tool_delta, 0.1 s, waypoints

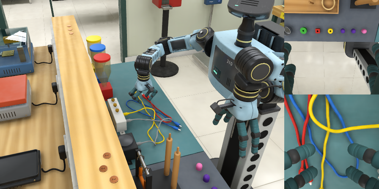R 12 833 1137, -1 100 -1, -89 -1 -46, 39, tips 19 -27 112, 19 27 112, -19 27 112, -19 -28 112. L 260 523 558, 0 100 0, -31 0 95, 112, tips 19 66 131, 19 -66 131, -19 -66 131, -19 66 131. Base. Camera 1690, 0 57 82, 100 -1 0

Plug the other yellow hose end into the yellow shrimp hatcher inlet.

R496493504501500513501t500499500i500500500m500500500r500500500 L501500500500500500500 B500500500
